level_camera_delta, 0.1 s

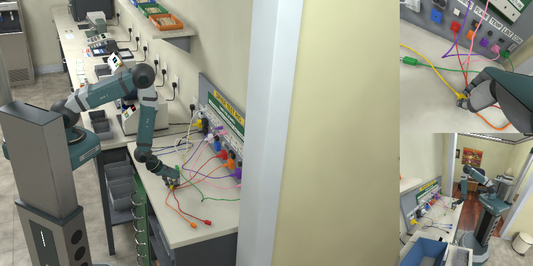R -123 1172 1561, 2 98 19, 100 0 -9, 3, tips 16 33 125, 16 58 126, 7 44 73. Base. Camera 2007, 0 50 87, 100 0 0

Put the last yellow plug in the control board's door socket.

R500501501495493500497t500508498i501493498m500500497 B500500500
